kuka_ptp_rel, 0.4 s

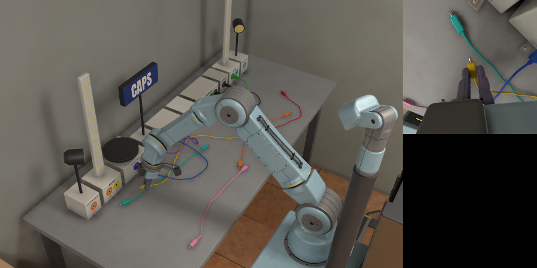R joints -4 41 9 95 -5 38 -53, 630 124 61, 16 18 -97, 75 -66 0, 12. Torso joints 464. Base. Camera -172 1022 1286, 42 -65 -64, -84 -55 1

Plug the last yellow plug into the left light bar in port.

PTP_REL {A1 -6.91, A2 -0.53, A3 -7.57, A4 -0.47, A5 3.31, A6 -1.62, A7 16.19}
GRIP(0.0)
